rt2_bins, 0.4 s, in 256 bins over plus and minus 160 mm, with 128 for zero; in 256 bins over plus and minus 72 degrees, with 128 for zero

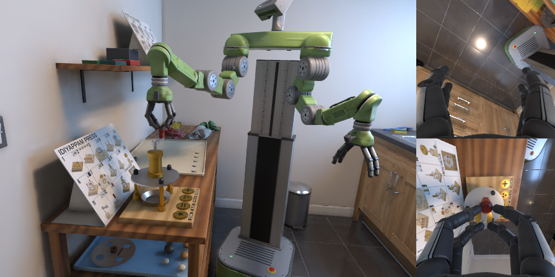R 660 -284 1164, 0 0 -100, -35 94 0, 19, tips 18 -14 145, 18 20 146, -18 10 144, -18 -10 144. L 357 411 1031, 0 0 -100, -61 -79 0, 126, tips 18 74 147, 18 -74 146, -18 -74 147, -18 74 147. Base. Camera 1453 271 1378, -88 -39 -26, -42 91 4

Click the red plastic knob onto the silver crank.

0 128 128 122 128 128 128 149 128 115 129 128 138 128 128 142 130 128 114 129 128 128 128 128 128 128 0 128 128 128 128 128 128 128 128 128 128 128 128 128 128 128
